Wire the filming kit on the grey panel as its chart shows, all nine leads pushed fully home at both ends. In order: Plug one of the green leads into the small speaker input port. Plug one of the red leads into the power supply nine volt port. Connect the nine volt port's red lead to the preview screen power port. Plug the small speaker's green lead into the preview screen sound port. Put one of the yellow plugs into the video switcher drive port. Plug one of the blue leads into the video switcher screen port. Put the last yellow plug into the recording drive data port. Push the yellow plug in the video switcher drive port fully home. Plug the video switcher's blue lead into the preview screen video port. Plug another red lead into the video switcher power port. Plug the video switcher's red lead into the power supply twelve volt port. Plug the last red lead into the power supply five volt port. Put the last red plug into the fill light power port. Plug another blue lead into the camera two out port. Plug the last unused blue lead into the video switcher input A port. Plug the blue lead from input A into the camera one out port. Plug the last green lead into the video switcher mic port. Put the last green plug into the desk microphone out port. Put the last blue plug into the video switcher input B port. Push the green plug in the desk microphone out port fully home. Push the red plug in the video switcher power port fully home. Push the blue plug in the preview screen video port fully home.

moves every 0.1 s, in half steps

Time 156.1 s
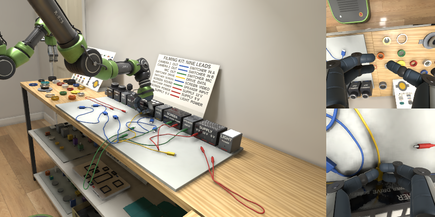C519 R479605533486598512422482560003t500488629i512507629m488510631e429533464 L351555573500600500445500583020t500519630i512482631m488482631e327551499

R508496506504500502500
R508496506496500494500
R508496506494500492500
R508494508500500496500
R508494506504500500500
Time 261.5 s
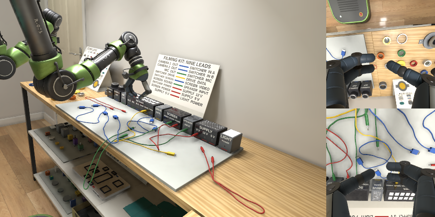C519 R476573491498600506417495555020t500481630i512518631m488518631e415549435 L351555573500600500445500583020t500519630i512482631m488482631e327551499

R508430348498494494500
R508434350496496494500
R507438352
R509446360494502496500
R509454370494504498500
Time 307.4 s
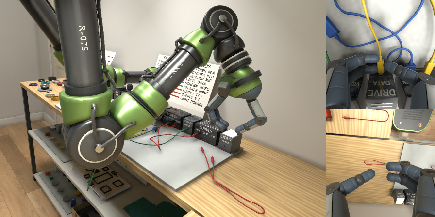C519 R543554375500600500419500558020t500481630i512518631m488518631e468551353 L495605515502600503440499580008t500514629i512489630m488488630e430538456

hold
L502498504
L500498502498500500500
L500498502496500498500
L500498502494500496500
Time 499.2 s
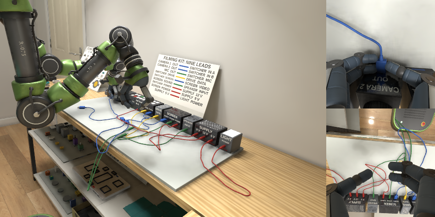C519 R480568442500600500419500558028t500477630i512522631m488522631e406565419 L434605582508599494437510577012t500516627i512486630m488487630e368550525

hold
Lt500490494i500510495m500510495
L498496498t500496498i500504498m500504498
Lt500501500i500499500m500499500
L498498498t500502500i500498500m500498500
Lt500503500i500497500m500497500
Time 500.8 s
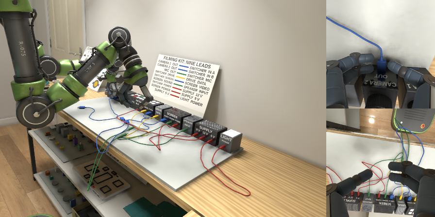C519 R478569446500600500415500552028t500477630i512522631m488522631e405565419 L431600580508599494437510577024t500521629i512480631m488480631e366551523

R471510581502462498500 L417428463502506500500
R466516595500456500500 L391422472504510500500
R464524607500450500500 L369420483506514500500
R462530615500446502500 L352422489508516500500
R460534619502444502500 L342426492510516500500
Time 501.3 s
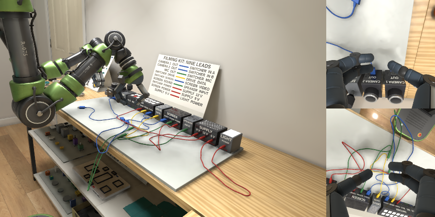C519 R472573465500600499403500523028t500477630i512522631m488522631e404565419 L409585576509600497443507582024t500521629i512480631m488480631e351559516

R460538619502446502500 L336432492510516502500
R460542619502446502500 L332436494510512504500
R460544619502446500500 L332440494508508506500
R462546617502446500500 L338448494506502508500
R464548615502448500500 L348456494504500510500
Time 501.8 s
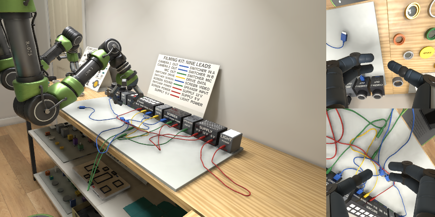C519 R465581488499600499401499487028t500477630i512522631m488522631e405565422 L377573575507600502449502586024t500521629i512480631m488480631e334564506

R466550607502452500500 L362466495500496510500
R468550599502456500500 L378474496498494510500
R471548589504460500500 L396482496498492508500
R475544577504466500500 L414486495498492508500
R480538565504472500500 L432490496498494506500
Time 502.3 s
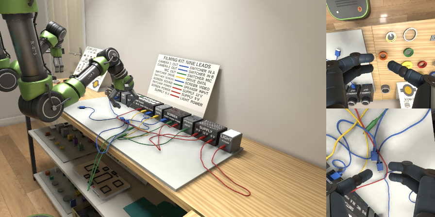C519 R459591507499600499408499460028t500477630i512522631m488522631e407565427 L356569574502600501445500584024t500521629i512480631m488480631e328565501

R482532553502476500500 L448492494498496506500
R485526539502480500500 L468496497498498504500
R487520530502486500500 L482498497
R493512518
hold
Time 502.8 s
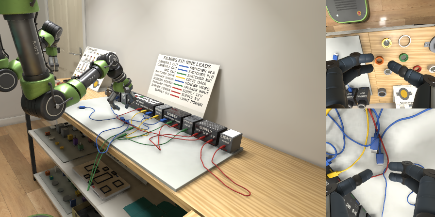C519 R457595514499600500413499450028t500477630i512522631m488522631e407564430 L350568574500600500444500583024t500521629i512480631m488480631e326565500

R498502502
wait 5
R500498498
R502498496
R502498496500498498500
hold
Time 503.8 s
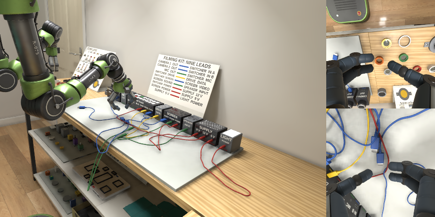C519 R457595514500600500413500450028t500477630i512522631m488522631e407564430 L350568574500600500444500583024t500521629i512480631m488480631e326565500

hold
R498498498500500500500
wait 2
R502508496500498500500t500502499i500498499m500499499
R504518492500496500500t500504498i500497499m500497499
R508532488500494500500t500502499i500499499m500499499
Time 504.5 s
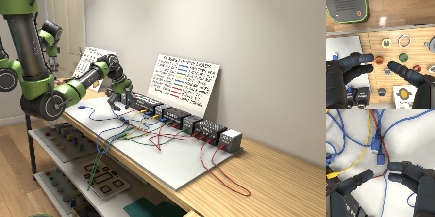C519 R457597514500600500414500448024t500479628i512520630m488520630e407564429 L350568574500600500444500583024t500521629i512480631m488480631e326565500

R511542486500492500500t500503499i500497499m500497499
R511546486500492500500t500499501i500500501m500500501
R506548488
R502542492500496500500i500501501m500501501
R498538494
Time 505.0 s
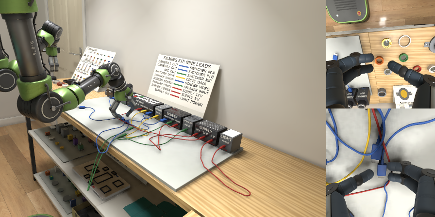C519 R459606512500600500417499445024t500479629i512520631m488520631e406565426 L350568574500600500444500583024t500521629i512480631m488480631e326565500

R498528496
R498522496
hold
hold
hold
Ri500501500
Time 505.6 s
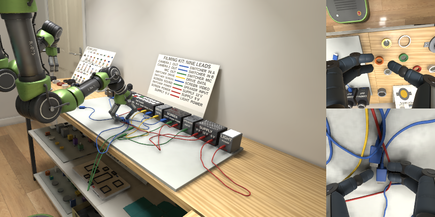C519 R459609512500600500417500445024t500479629i512520630m488520630e406565426 L350568574500600500444500583024t500521629i512480631m488480631e326565500

Rt500504500i500496500m500496500
Rt500505500m500495500
Ri500496500
R500502498t500505500i500495500m500495500
Rt500505500i500495500m500495500
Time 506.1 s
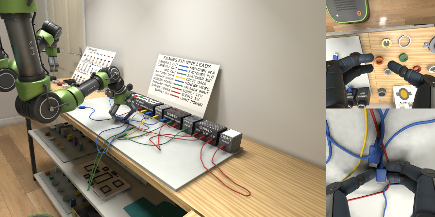C519 R458609511500600500417499445017t500484629i512518631m488518631e406565426 L350568574500600500444500583024t500521629i512480631m488480631e326565500

Rt500501500i500499500m500499500
Rt500502499i500497499m500496499
Rt500505497i500495498m500495498
Rt500506496i500494497m500493497
Rt500505497i500494498
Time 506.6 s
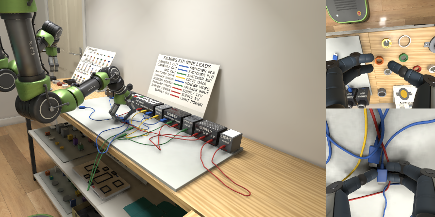C519 R458609511499600500417499445014t500487628i512517630m488518631e406565426 L350568574500600500444500583024t500521629i512480631m488480631e327565500

R502498500
R502494498
R502490498
R500482498
R498472498
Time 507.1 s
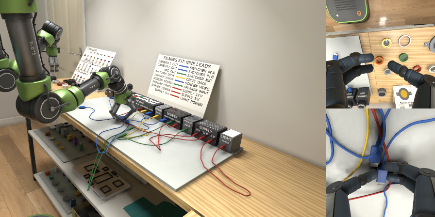C519 R459608512500600500417499445011t500487628i512515630m488517631e406565426 L351568574500600500444500583024t500521629i512480631m488480631e327565500

R498464498 L498498496
R498456498
R498454498
R500456500
R500468500
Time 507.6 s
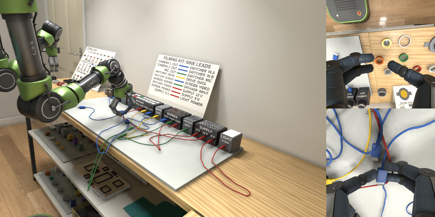C519 R459600512500600500417500445011t500487628i512514630m488517631e406565427 L350568574500600500444500583024t500521629i512480631m488480631e326565500

hold
hold
hold
hold
R498496504500508502500
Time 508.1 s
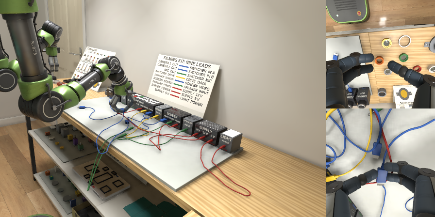C519 R459598512500600500417500445011t500487628i512514630m488517631e407565427 L350568574500600500444500583024t500521629i512480631m488480631e326565500

R498496510500516502500
R497494520500528504500
R497494526498538504500
R499492534498548504500
R499494540498556504500
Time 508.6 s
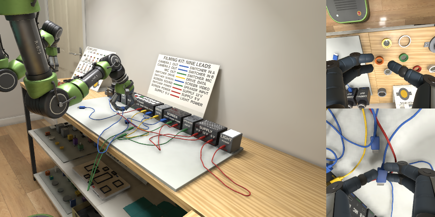C519 R458597516497600499407497464011t500487628i512514630m488517631e409564433 L350568574500600500444500583024t500521629i512480631m488480631e326565500

R496496544498564504500
R496498546498568504500
R496500548498572504500
R496502550498572502500
R496504548500572502500
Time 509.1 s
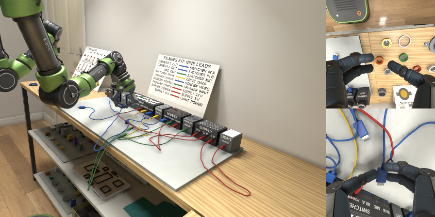C519 R458597526494600500401494510011t500487628i512514630m488517631e413560447 L350568574500600500444500583024t500521629i512480631m488480631e326565500

R496506548500570502500
R496508544500566504500
R499510540500560502500
R503514536500550502500
R507518534500538500500
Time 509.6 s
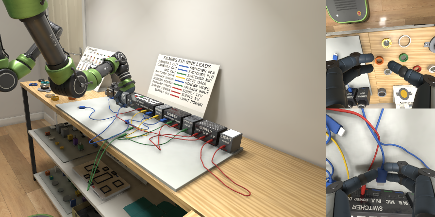C519 R457600534493600503413493549011t500487628i512514630m488517631e417554460 L350568574500600500444500583024t500521629i512480631m488480631e326565500

R515522531500526500500
R519526527500516500500
R521526523
R519522519
R512514510
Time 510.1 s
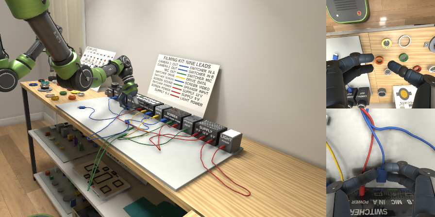C519 R461605540493600503418493557011t500487628i512514630m488517631e420549467 L350568574500600500444500583024t500521629i512480631m488480631e326565500

R506506504
hold
R500500498
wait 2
R508500504500500502500
R514500511498500502500
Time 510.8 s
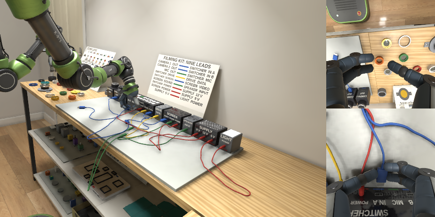C519 R461606540493600503418493557011t500487628i512514630m488517631e420548468 L350568574500600500444500583024t500521629i512480631m488480631e326565500

R521500517
R523498519498500502500
R521498517
R517498515
R514498511
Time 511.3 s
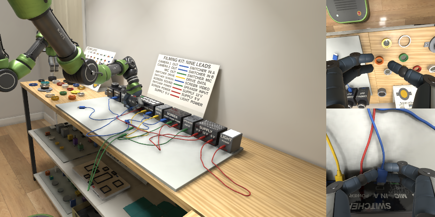C519 R465606544492600502418492557011t500487628i512514630m488517631e424544473 L350568574500600500444500583024t500521629i512480631m488480631e326565500

R510498508
R508498506
R508498504
R508496506
R510496506
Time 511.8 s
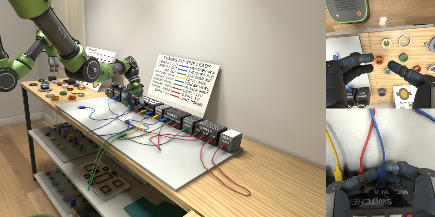C519 R467606545492600502418492557011t500487628i512514630m488517631e425542475 L350568574500600500444500583024t500521629i512480631m488480631e326565500

hold
hold
hold
hold
Rt500508496i500494497m500491496
Rt500513492i500490495m500487494
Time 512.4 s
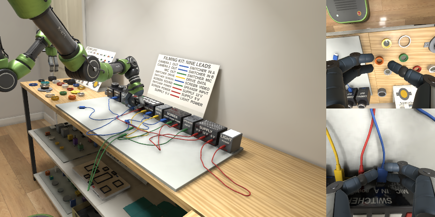C519 R467606546492600502418492557011t500487628i512515630m488517631e425541475 L350568574500600500444500583024t500521629i512480631m488480631e326565500

R508496506504500500500t500514490i500488494m500486493
R512494508504498502500t500514490m500485492
R514494511506498504500
R516492513506496504500i500487493
R517494515508496504500i500488494m500485493
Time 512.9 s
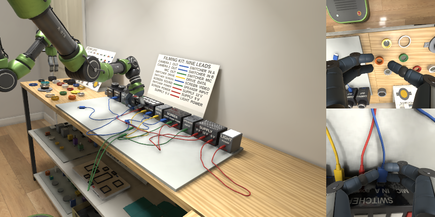C519 R468606546490599503417490556010t500489627i512514630m488516631e426542475 L350568573500600500444500583024t500521629i512480631m488480631e326565500

R519494515508496504500
R519494517508496504500
R521496519508496504500
R521496519508496506500
R521494517510492508500
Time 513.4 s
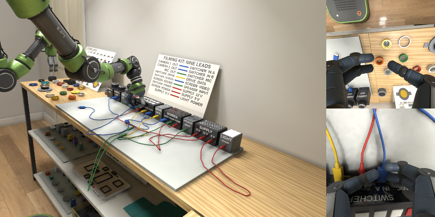C519 R468605546488599507417486554010t500489627i512514630m488516631e426542474 L350568573500600500444500583024t500521629i512480631m488480631e326565500

hold
R519496515
R514498509
R506498502
R502500498
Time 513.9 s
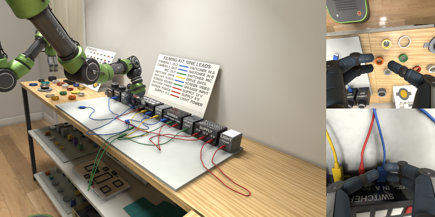C519 R468605546487599511417483553009t500489627i512514630m488516632e426544472 L350568573500600500444500583024t500521629i512480631m488480631e326565500

R500500496
hold
hold
hold
hold
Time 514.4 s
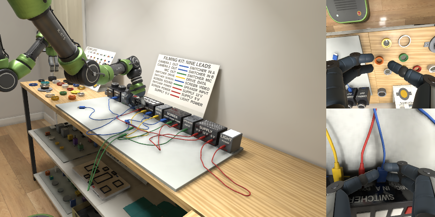C519 R468605546486598511417483553009t500489627i512514629m488516632e426545471 L350568574500600500444500583024t500521629i512480631m488480631e327565500

hold
R500502498
R502502500500496504500
R502500502494502498500
R504498506488506494500
R508496508490506496500
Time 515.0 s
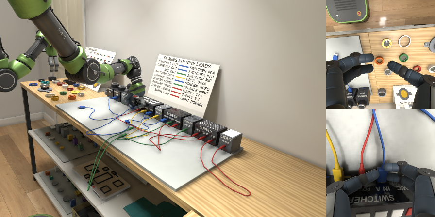C519 R468605546488599507418486556009t500489627i512514629m488516632e426544472 L350568574500600500444500583024t500521629i512480631m488480631e326565500

R510496510498504502500
R514496513504502506500
R515496515508500508500
R519496517510500508500
R519496517512498508500
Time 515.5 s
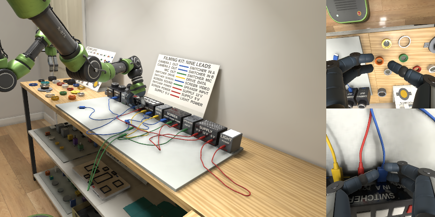C519 R468605547485598510420482557009t500489627i512514630m488516632e427542474 L350568573500600500444500583024t500521629i512480631m488480631e326565500

R519498517514496513500
R519496517515496515500
hold
R517498515
R510498508506496506500
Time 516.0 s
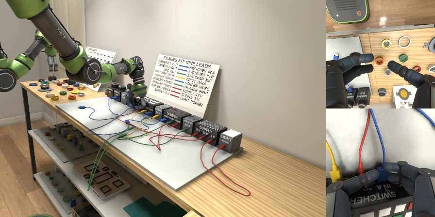C519 R468605547481597516421475556009t500489627i512514630m488517633e428543471 L350568573500600500444500583024t500521629i512480631m488480631e326565500

R502500502
R498500498
R496502496
R496502496
hold
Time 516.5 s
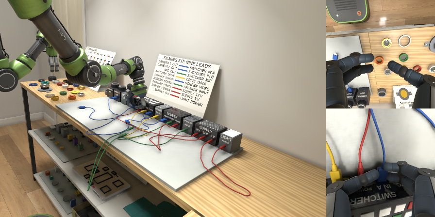C519 R468605547480597517421474556009t500489627i512514630m488517633e427545470 L351568574500600500444500583024t500521629i512480631m488480631e327565500

hold
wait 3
R498502498t500511493i500490495m500486492
Rt500503498i500496498m500493495
R498502500t500493502i500504500m500501497
Rt500490503i500507501m500504498
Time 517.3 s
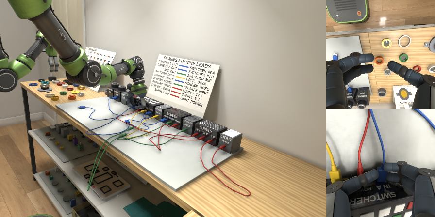C519 R468605547479596517421474555011t500487627i512514629m488517632e427545470 L350568574500600500444500583024t500521629i512480631m488480631e326565500

R500502498t500489503i500508501
Rt500490503i500505501
Rt500490503i500501501
Rt500491503
Rt500491503
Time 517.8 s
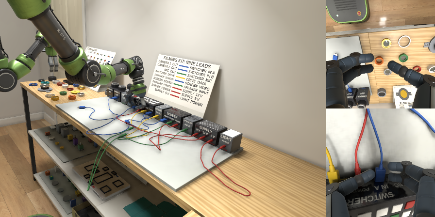C519 R467604547479596517421473555023t500481628i512521631m488521631e427545470 L350568574500600500444500583024t500521629i512480631m488480631e326565500

Rt500491504
Rt500490504
hold
Rt500490504
R504502494 L504500496t500502500i500498500m500498500
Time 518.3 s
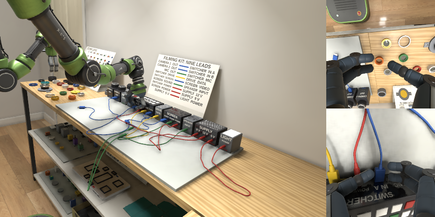C519 R467604547479596517421473555024t500480628i512520631m488521631e427545470 L350568574500600500444500583024t500521629i512480631m488480631e326565500

R498488488t500490504 L518500491502498494500
R491472480t500490504 L535502481504498488500i500498500m500498500
R477454463 L555504468507496480500
R466442443502496500500 L570506457507496474500
R471432417504490496500t500500501 L584506445507494466500
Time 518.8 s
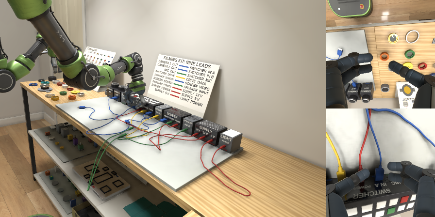C519 R465599543479596517421473555033t500470632i512520631m488521631e425548465 L358569571508600503443502582029t500523629i512478631m488478631e325565497

R486430391504486492500t500506498 L596508437504490458500
R507432370504482488500t500508497 L607512432500486452500
R519436355505482484500 L611516430494482450500
R526440345503482482500 L613518430488478450500
R526444339499486482500 L611520432482474449500
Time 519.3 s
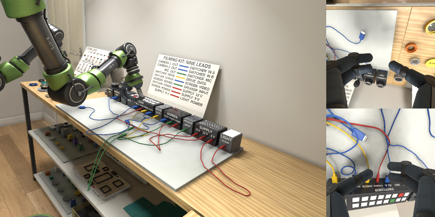C519 R466586520485597519413478545026t500478630i512520631m488521631e419559447 L378572558536593505438520576029t500523629i512478631m488478631e319565491

R526446335497490482500 L606522434476470451500
R528450333493494484500 L602524436472466453500
R528452331491498484500 L598526438468462457500
R528454331489502486500 L598526438463460461500
R528458333486506487500 L598526438461458465500
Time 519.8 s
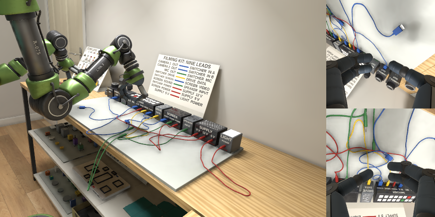C519 R471576488495599515410489542025t500478630i512520631m488521631e412564430 L399576546562579501434551555029t500523629i512478631m488478631e316565490

R528462335486510491500 L598526440457458470500
R528468343484512493500 L600526440457456474500
R525474353484514495500 L600526442455456478500
R523480369484516499500 L604526442455456482500
R520484385486516501500 L606526442454456488500
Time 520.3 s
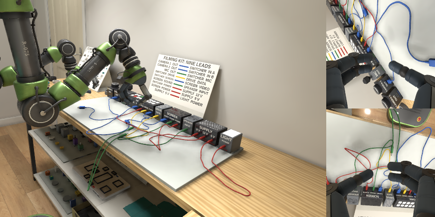C519 R477570458500600507413497549025t500478630i512520631m488521631e407565421 L419581534574567501434573518029t500523629i512478631m488478631e320565494

R516488403488516502500 L610526440454456494500
R511492418490514502500 L612528440456456500500
R508494438492510502500 L612532440460458507500
R504496452494508502500 L610534442464458513500
R501496470 L604534444467460517500
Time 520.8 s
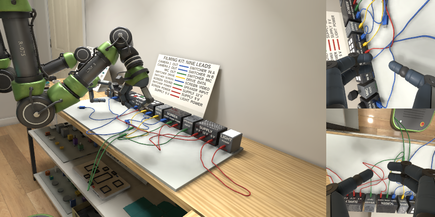C519 R480569443499600501417499556025t500478630i512520631m488521631e406565419 L441587523573568505434572477029t500523629i512478631m488478631e334565499

L596532447471464521500
L582528451477468523500
R498498498 L570524457481472523500
L556520460485476521500
L543516466489480520500
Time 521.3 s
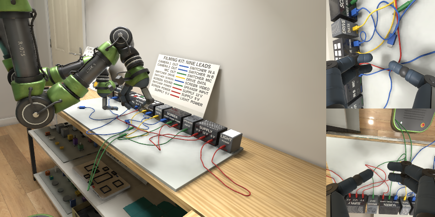C519 R480569441499600500418499557025t500478630i512520631m488521631e406565419 L457593514561579508433556452029t500523629i512478631m488478631e353561502

L533512473491484516500
L523508479496488512500
hold
hold
hold
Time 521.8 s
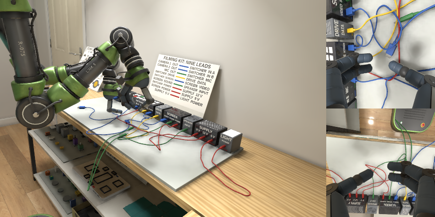C519 R480569441499600500418499557025t500478630i512520631m488521631e406565419 L462595510553584510433549445029t500523629i512478631m488478631e360558501

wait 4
R496498502
L498498500
hold
hold
hold
R498496500 L498494500
R498484500e502484500 L498484500e502484500
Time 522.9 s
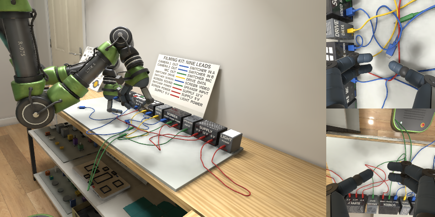C519 R480569441499600500418499557025t500478630i512520631m488521631e406565419 L462595510553584510432549445029t500523629i512478631m488478631e360558501

R498468500e502468500 L498466500e502466500
R498448500e504452502 L498448500e502450500
R496432500e508444504 L498434500e504442502
R496430500e510442504 L496430500e504440502
R496434500e506442504 L498434500e504440500
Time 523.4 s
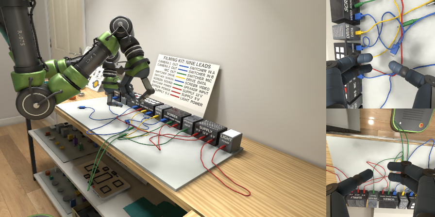C519 R480559441499600500418499557025t500478630i512520631m488521631e407557420 L462586510553584510433549445029t500523629i512478631m488478631e361550501

R498440500e504442502 L498438500e502442500
R498444500e500442500 L498444500e502442500
R498440500e502442500 L496442500e502442500
R496442500e500442500 L496442500e500442500
R496446500e498442498 L496448500e500442500
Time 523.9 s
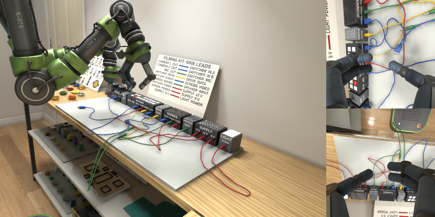C519 R480548441499600500418499557025t500478630i512520631m488521631e407546420 L462574510553584510432549445029t500523629i512478631m488478631e361539502

R496460500e492448496 L498460500e498448500
hold
hold
hold
hold
hold
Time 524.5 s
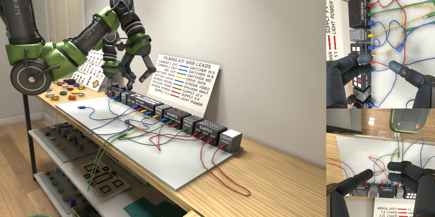C519 R480543441499600500418499557025t500478630i512520631m488521631e406539419 L462570510553584510433549445029t500523629i512478631m488478631e360532501

B500494500
B500483500
L498498496 B500468500
B499456499
B499449499
